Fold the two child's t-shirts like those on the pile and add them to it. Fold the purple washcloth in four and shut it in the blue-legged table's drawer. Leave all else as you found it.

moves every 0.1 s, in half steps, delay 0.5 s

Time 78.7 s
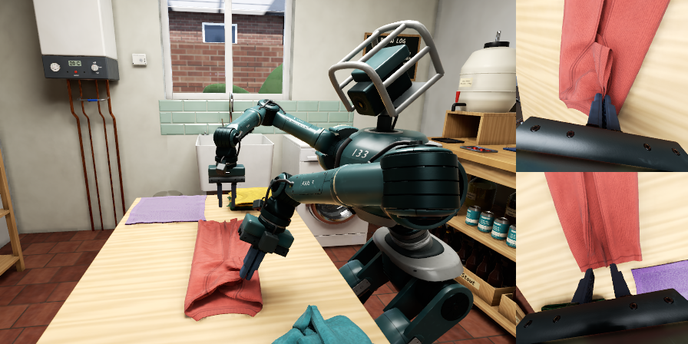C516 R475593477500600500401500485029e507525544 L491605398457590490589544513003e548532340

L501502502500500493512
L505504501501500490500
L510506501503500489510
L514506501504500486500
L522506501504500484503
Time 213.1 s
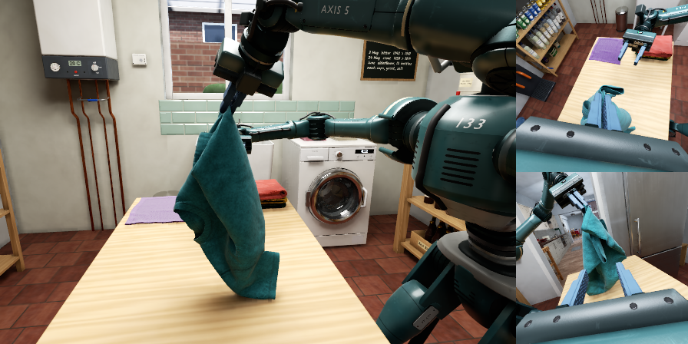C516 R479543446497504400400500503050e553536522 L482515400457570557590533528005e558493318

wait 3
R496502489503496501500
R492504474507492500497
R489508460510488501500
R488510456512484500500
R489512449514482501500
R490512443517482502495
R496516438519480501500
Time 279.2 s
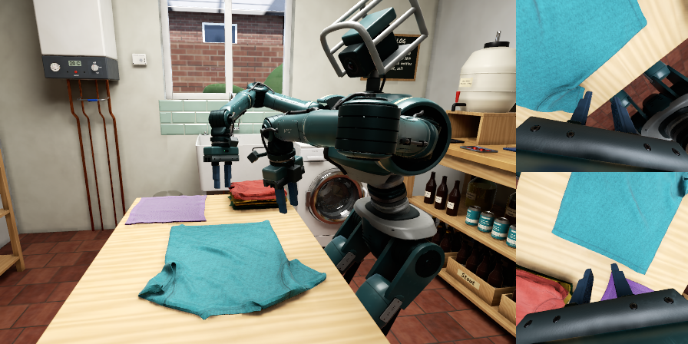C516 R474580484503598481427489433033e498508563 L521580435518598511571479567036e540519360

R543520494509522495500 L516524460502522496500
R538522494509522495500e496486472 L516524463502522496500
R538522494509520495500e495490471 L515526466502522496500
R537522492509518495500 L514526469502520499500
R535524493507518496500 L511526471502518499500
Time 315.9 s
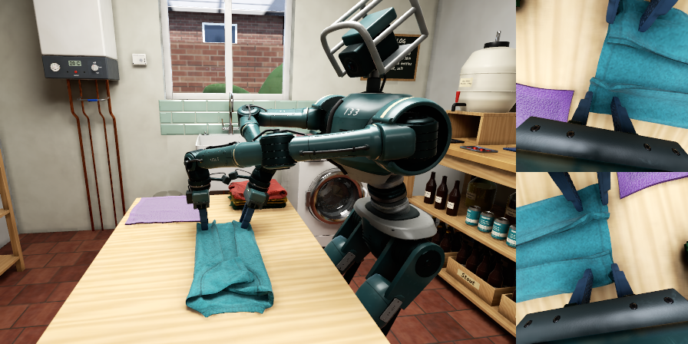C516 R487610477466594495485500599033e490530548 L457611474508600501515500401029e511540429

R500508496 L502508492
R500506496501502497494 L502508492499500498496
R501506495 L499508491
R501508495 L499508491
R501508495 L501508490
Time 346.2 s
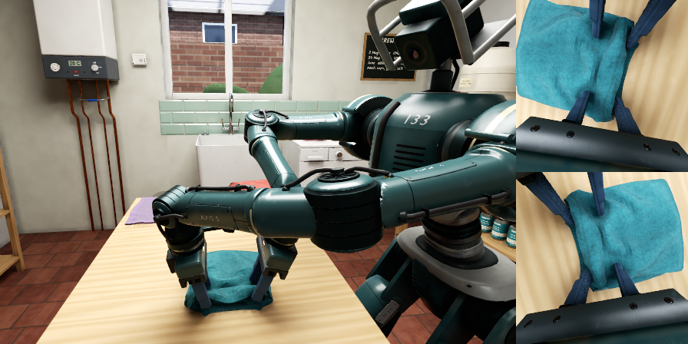C516 R498607390466593511489484598044e500529452 L472609385520596519516516403045e524540335

hold
hold
R499506503502500499495 L500506500502500499494
R499506503502500499490 L499506503502500499490
R499504505504500500500 L500506504503500501500
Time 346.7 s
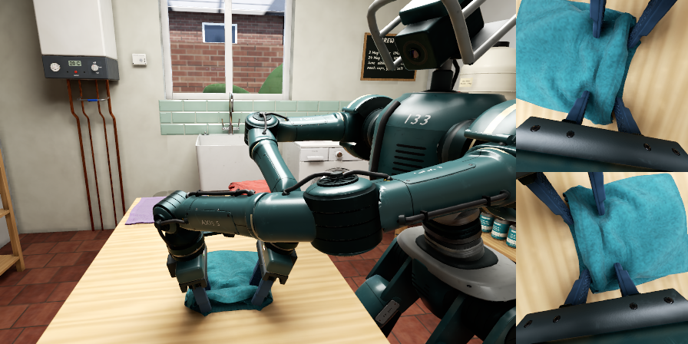C516 R498609389466593511489484598043e500530452 L472610385519596519516516403045e524541335

R500504507504500500495 L500504504504500500493
R500504507504500500500 L500504504504500500500
R498504508507502500494 L500504504505500501496
R498504508507502500500 L500504504507498500500
R498502508509502499497 L500504504507498500495
R499504510512502500500 L500504507510500501500
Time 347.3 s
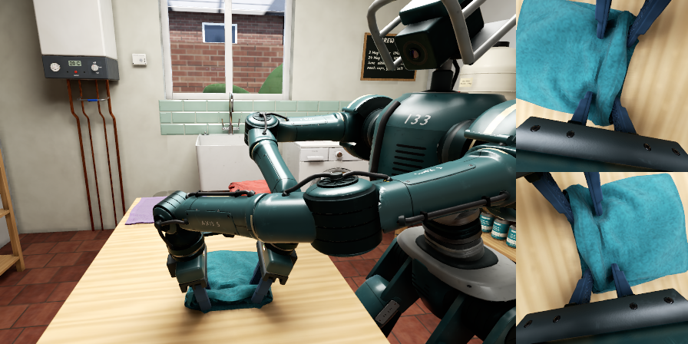C516 R498609390466593513489483598029e501530452 L472611386519596521515518403028e524542335

R499502510513502502500 L500504507513500502500
R500502507510502501500
hold
R499504503
hold
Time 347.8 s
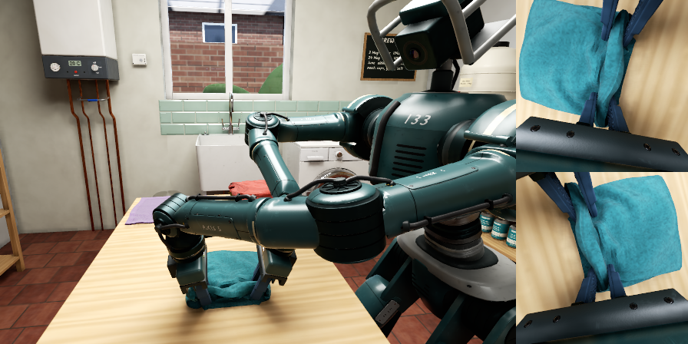C516 R497609392465592519491477597020e501530450 L472610387518595527516525404020e524543333

R499504503502500499494 L500506500502498499495
R498504504504500500500 L499506503504498500500
R499504505507500500494 L499504503507500500494
R499504505510502501500 L499504503510500501500
R499504505510502501496 L499506503510498501494
R499504505 L500506504505498501495
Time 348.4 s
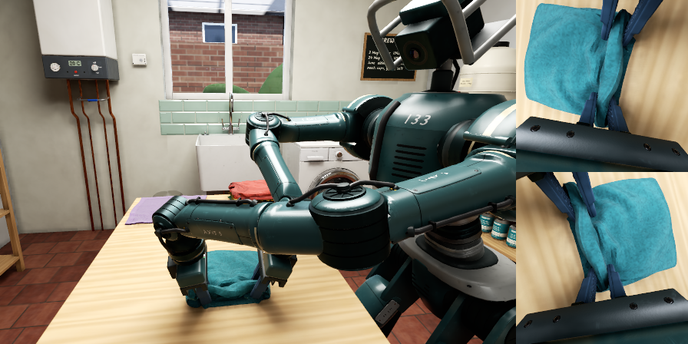C516 R497609392465591523492473596019e501530448 L472610388517594531516528405018e525544332

R499504505503500498500
hold
hold
hold
hold
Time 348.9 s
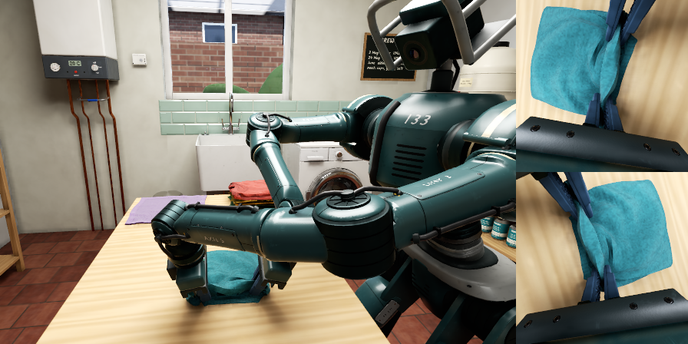C516 R497609393464589529493467594008e502530445 L472610389516591538517535408008e526545330

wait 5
R500496504497500499500 L499498503496500498500
R499486505493500500500 L500488504494502497500
R499474505490498499500 L500476507489502497500
R499468505490498499500 L500468507486502496500e490466519
R500464507488498500500e495470531 L498462508486500496500
R500466507488498500500 L499462510488502495500
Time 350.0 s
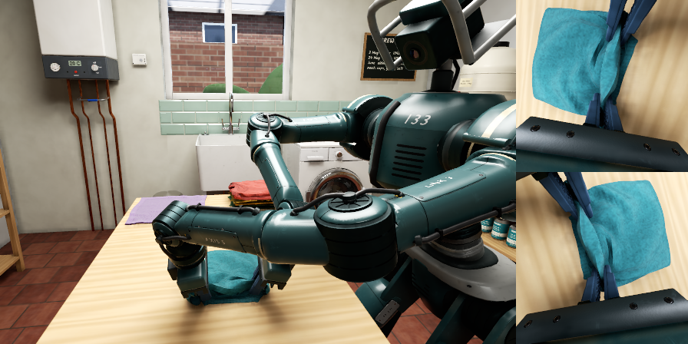C516 R497609393465589529492466594008e502530446 L472610389515591538517535408008e526545330

R500470504490498499500 L500468507491502496500
R499476503492498498500 L500478504492502498500
R499488503 L498488501
hold
L500500500
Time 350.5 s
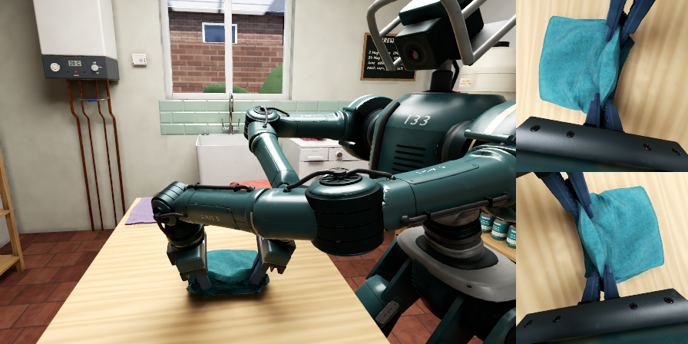C516 R497601395465592520491475597008e500524454 L472603391519594528516525405008e523538336

hold
hold
R500490504497500499500 L500490507497498499500
R500480512495498499500 L499480514495498499500
R500474516493496500500 L499474519493498500500
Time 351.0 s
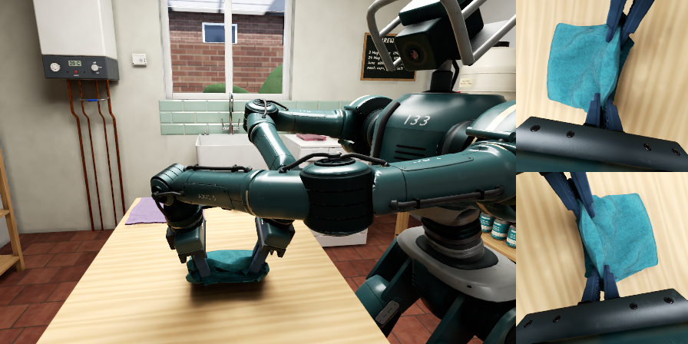C516 R497597396466593515490480597008e500522457 L472598392521595523516520403008e522536338

R499474519493496500500 L498474520492498498500
R499472519492496498500 L498470520491498496500
R499468522490494499500 L500468523489498497500
R500468523490494499500 L500466523490498499500
R501468522489494497500 L500466521489498497500
R500466521489494497500 L501466518489498497500
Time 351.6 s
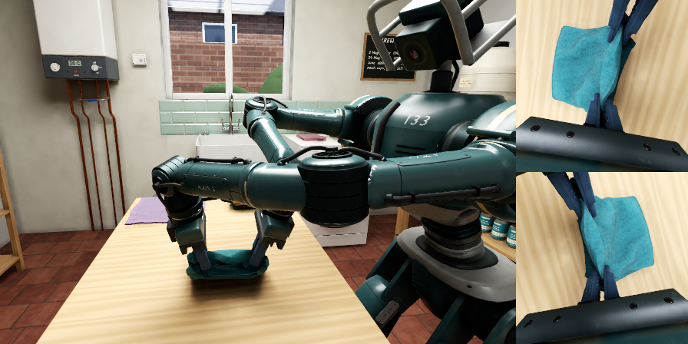C516 R497593398466593511488484598008e500519464 L471594395521596520517516403008e521533343

R500466521489494497500 L502468515489496497500
R501468518490490499500 L503468510489492497500
R501470518493488500500 L505470504492488498500
R504472519497484499500 L507472500497484499500e502476487
R505472516499480498500 L510472497500482500500
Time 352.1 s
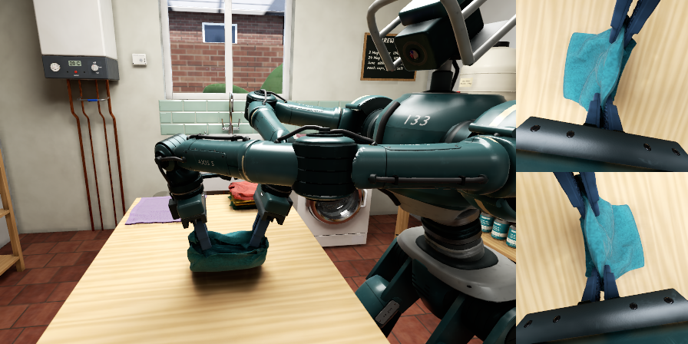C516 R496585404467594502483492598008e500516475 L471586400523596512519508402008e520529352

R505474516500478500500 L512474497500480500500
R506474518500478500500 L513474499500478500500
R506472518500478500500 L514474496500476500500
R506474518500476500500 L514474496502476499500
R505474516500476500500 L517474497502476499500
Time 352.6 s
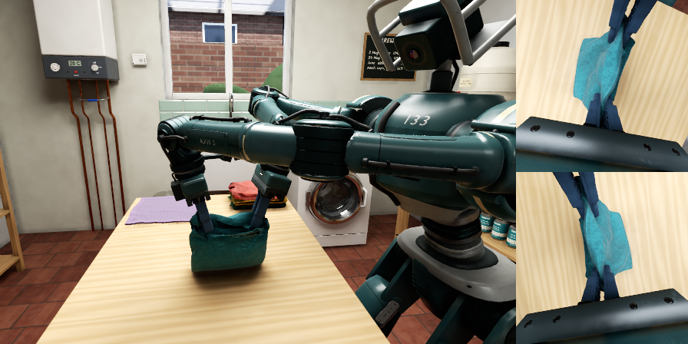C516 R497576409469595491471500596008e504513489 L472577402524597508530500404008e521522354

R506476515500476500500 L519476496500476500500
R508478514500476500500 L520478495500476500500
R508478514500474500500 L520478495500474500500
R507478512500474500500 L520478498499474498500
R506482510500476500500 L520482498501476497500e510482473
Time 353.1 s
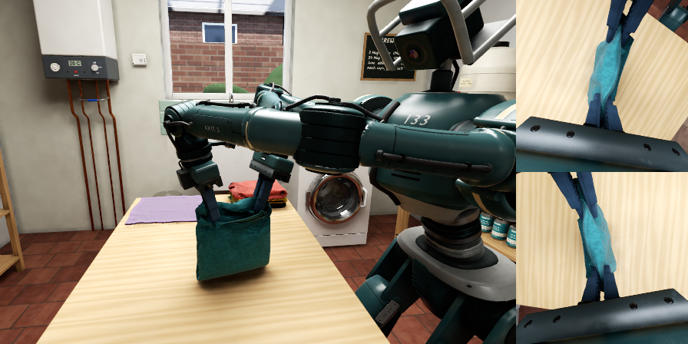C516 R498569414471595484452500588008e508511499 L476570401522597513549500413008e521519345

R502488508500486500500 L512490497502486499500
Re505494504 L503496498500494500500
R500500500
hold
R500500500500498500500
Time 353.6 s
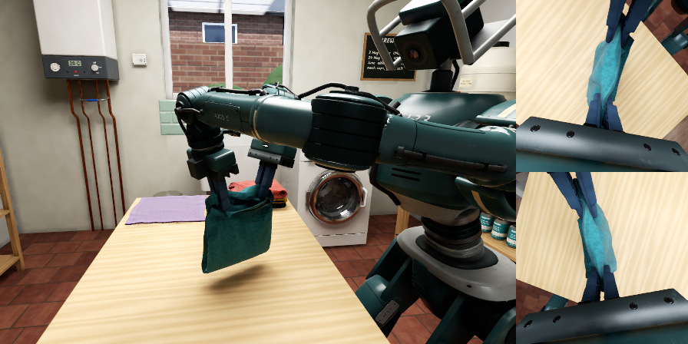C516 R500563418476594478433500574007e512511506 L481564401519597517567500426008e524515337

L502500499
R502494503500490500500 L507494500500490500500
R504488507500480500500 L516486500500480500500
R505484509500474500500 L521482500500474500500
R503482510500474500500 L520482498500474500500
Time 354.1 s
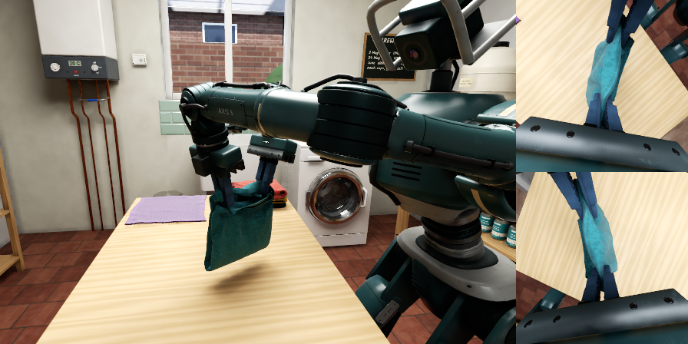C516 R500562418477595477430500571007e512510506 L482563400518597518571500429008e524514336

R503484510500474500500 L520484498500474500500
R503486510500474500500 L522486499500474500500
R504486507500474500500 L522486499500474500500
R504486507500474500500 L521486500502474499500
R502486508500476500500 L521486500502476499500
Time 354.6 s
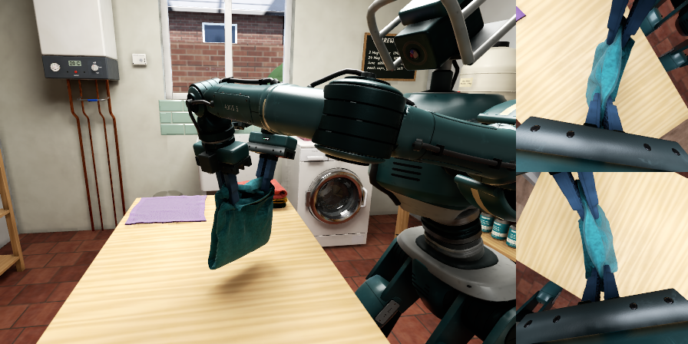C516 R501559420480595474420500560007e515511510 L486561400516597520580500440008e526512331

R502488508500476500500 L522488499500476500500e514482480
R502490508500476500500 L522488499500476500500e515478482
R503490505500476500500 L522490501500478500500
R502490503500478500500 L521490500500478500500
R500490504500480500500 L521492500500478500500
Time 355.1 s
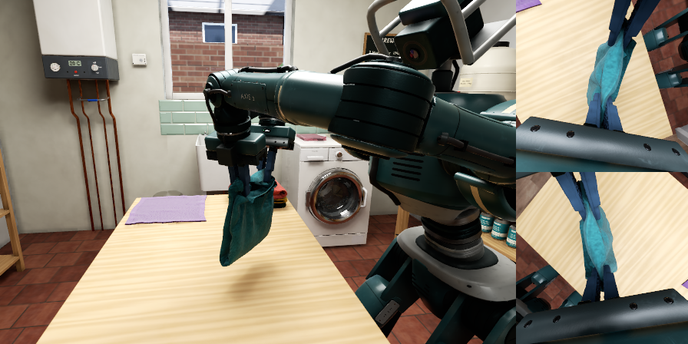C516 R502555422487594470408500539007e517512514 L491557400510597524592500461008e529509325

R503492505502480499500 L521492500500480500500
R503492505502480499500 L519492501500480500500
R502494503500480500500 L519494501501480497500
R501494502498482501500 L518494499501482497500
R501496502500482500500 L516496500500484500500
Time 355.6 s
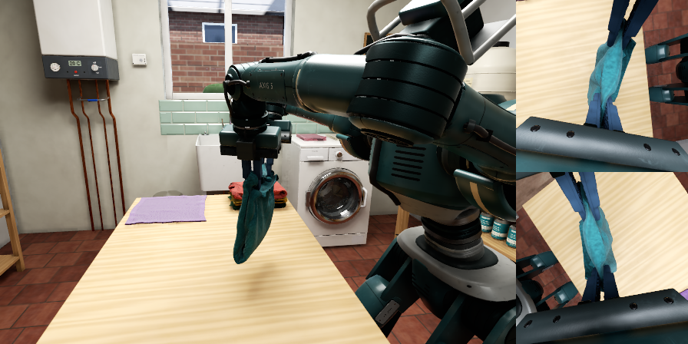C516 R503553424494594468402500519007e518514515 L497554400504597525598500481008e532504321

R501496502500484500500 L516496500500484500500
R501498502500484500500e502494499 L514498501500484500500e510484494
R501498502500486500500 L514496501500486500500
R501496502500488500500 L514496501500488500500
R500498500500488500500 L512498500500488500500
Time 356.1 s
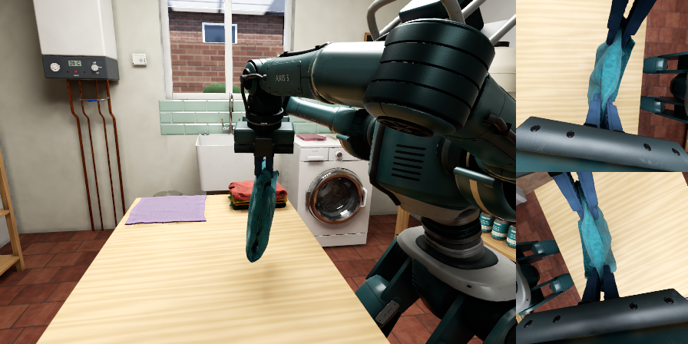C516 R503551425500594467400500501007e518514515 L502552400501597526600500499008e535501318

R500498500500488500500 L512498500500488500500
R500500500500490500500 L510498501500490500500
hold
R500500500
hold
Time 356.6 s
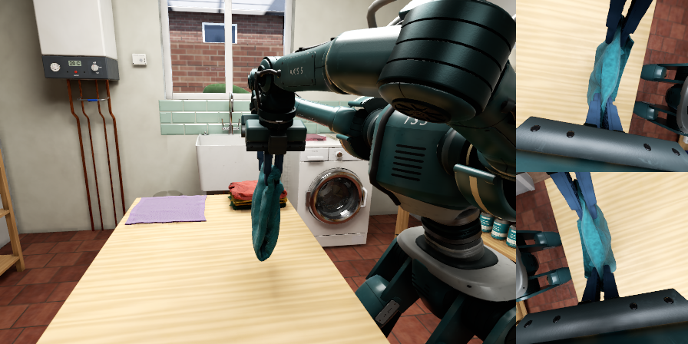C516 R503550425504594467401500488007e518514515 L506551400497597526599500512007e537498317

hold
hold
hold
hold
hold
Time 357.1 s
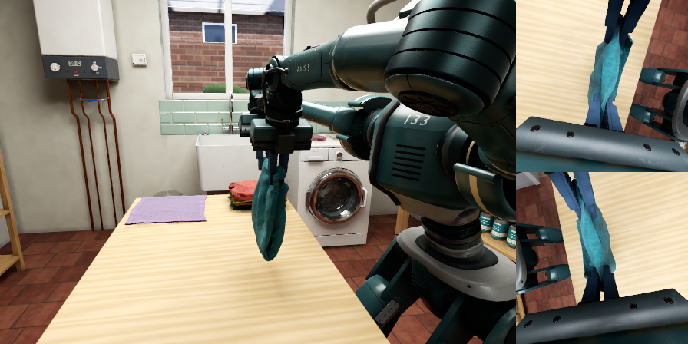C516 R503550425506594468401500483007e517514515 L508551400496597526599500517007e538497317

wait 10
B500499500
B499496500
B498493500
B498491499
B497488499
B497485499
B496483499
B495481499
B494478499
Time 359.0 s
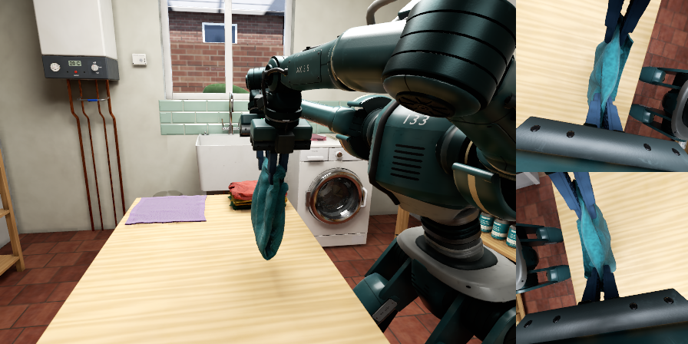C516 R504550427506594468401500483007e517514517 L508551403496597526599500517007e538498320

B494475499
B494473498
L500500500 B493471498
B492469498
B492467499
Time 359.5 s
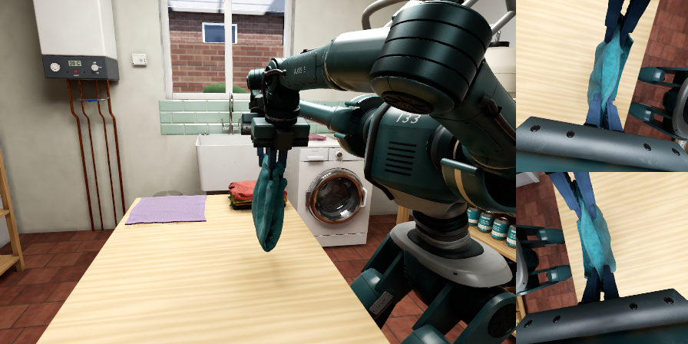C516 R504550435506594468401500484007e518514525 L508551411496597526599500516007e538498327

B492465498
B492464498
B491463498
B491463498
B490462498
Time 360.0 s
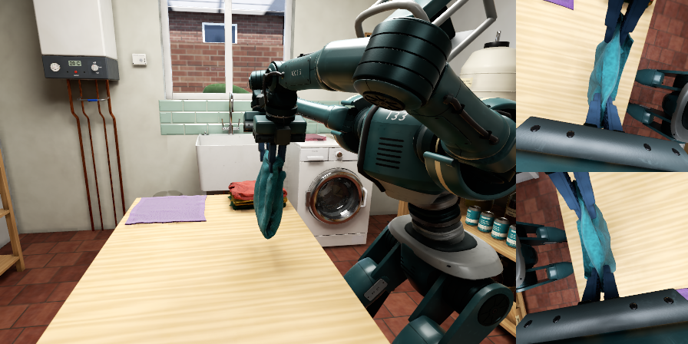C516 R505550453505594468401500484007e520514544 L509551428496597526599500516007e538498346

B490461498
B490459498
B491459497
B490459497
B490461498
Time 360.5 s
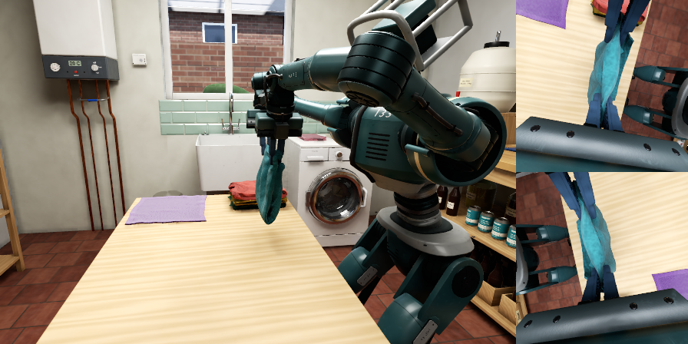C516 R506550474505594468401500485007e522514566 L510551449496597526599500515007e539498367

B490461498
B491461498
B491461498
B491462498
B491463498
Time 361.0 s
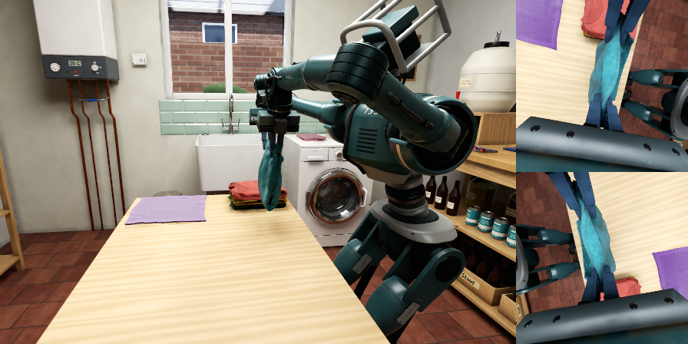C516 R508550497505594467401500486007e525514589 L512551473496597526599500514007e540498390

B492465498
B492467498
B492469498
B492470498
B493472499
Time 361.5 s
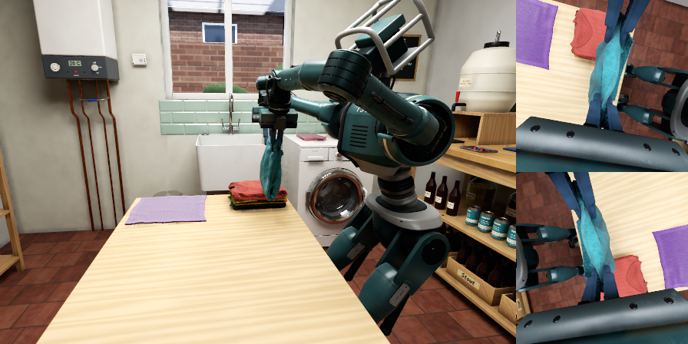C516 R510550519505594468401500487007e527514610 L513551494497597526599500513007e541498412

B494474499
B495477499
B495479498
B495481499
B496483499
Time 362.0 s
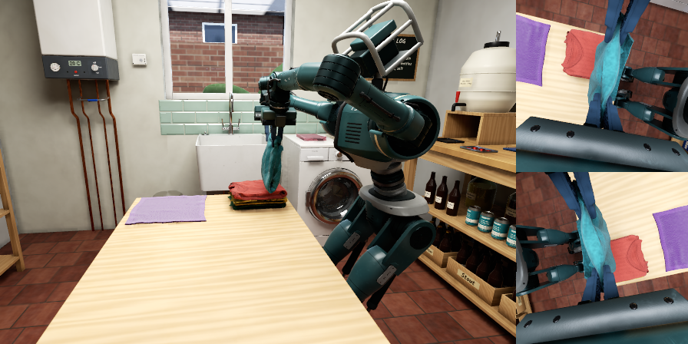C516 R512550538504594467401500487007e529514628 L515551513497597526599500513007e542497429

B497486499
B498490499
B498493500
B499495500
hold
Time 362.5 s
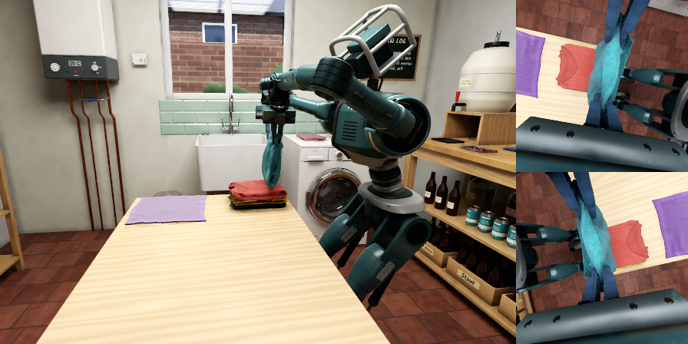C516 R513550550504594467401500488007e531514640 L516551525497597526599500512007e542497441

hold
hold
hold
hold
hold
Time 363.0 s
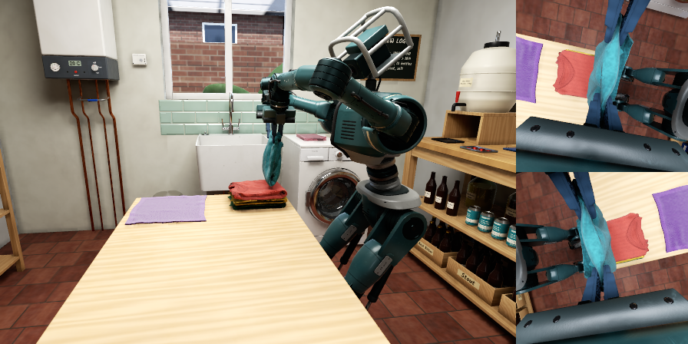C516 R513550555504594467401500488007e531514644 L516551530497597526599500512007e542497445

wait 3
R508504498 L508504498
R516508495 L517508497
R525510495500498500500 L525510495500498500500
R529512495 L530512492
R533514493500498500500 L534514492500498500500
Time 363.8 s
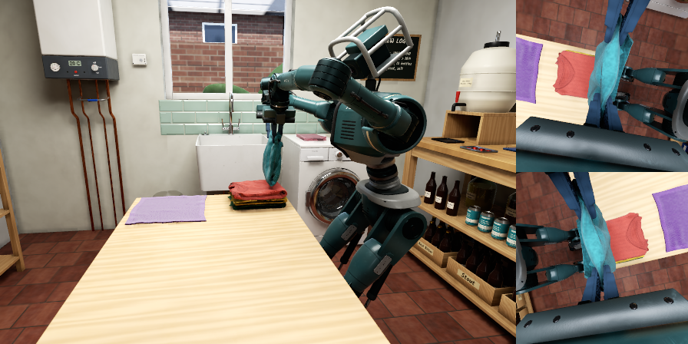C516 R513550555504594467401500488007e531514644 L516551530497597526599500512007e542498445

R534516492500496500500 L534516492
R533516493 L534516492500498500500
R530514492 L533514493
R525512495500498500500 L527510494499498498500
R520508495 L520508495e507492496
